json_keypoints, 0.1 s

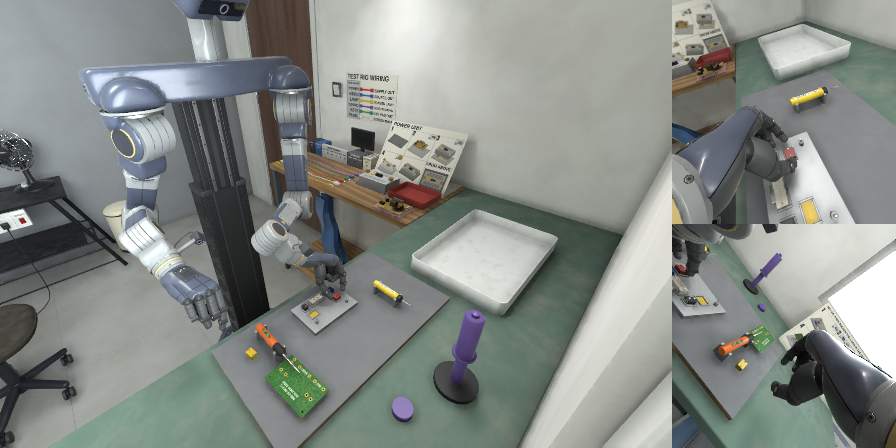R 391 -261 125, 37 -6 -93, 87 36 33, 17, tips 15 25 124, 14 70 126, 7 43 74, -10 40 66, -21 39 59. L 443 42 53, 42 2 -91, 0 -100 -2, 17, tips 15 -24 124, 15 -68 126, 6 -44 73, -10 -40 66, -22 -40 59. Base. Camera 897 -364 631, -63 58 -52, 68 73 -2
{"right": {"points": [345.7, -253.4, 236.5, 374.4, -267.4, 119.3, 406.9, -254.1, 131.6], "thumb": [14.7, 24.5, 124.4], "index": [14.5, 70.1, 125.9], "middle": [6.7, 43.4, 74.0], "ring": [-9.6, 40.2, 65.7], "little": [-21.2, 39.3, 59.4]}, "left": {"points": [392.8, 39.5, 162.4, 442.9, 23.6, 52.9, 443.0, 60.4, 53.8], "thumb": [14.9, -24.1, 124.4], "index": [14.8, -68.0, 126.0], "middle": [6.1, -44.0, 73.5], "ring": [-9.9, -39.9, 65.7], "little": [-21.6, -39.5, 59.1]}, "base": [0.0, 0.0, 0.000]}

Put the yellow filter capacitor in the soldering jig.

{"right": {"points": [352.0, -245.7, 232.0, 376.8, -262.7, 114.3, 410.4, -249.9, 125.6], "thumb": [14.7, 23.6, 124.4], "index": [14.4, 70.2, 125.8], "middle": [6.6, 43.5, 74.3], "ring": [-9.7, 40.3, 65.4], "little": [-21.0, 39.2, 59.4]}, "left": {"points": [391.1, 52.4, 179.5, 438.5, 34.0, 69.4, 442.0, 68.3, 70.6], "thumb": [14.8, -25.9, 124.4], "index": [14.5, -66.8, 125.9], "middle": [6.0, -44.2, 73.5], "ring": [-9.9, -39.9, 65.5], "little": [-21.4, -39.6, 59.2]}}
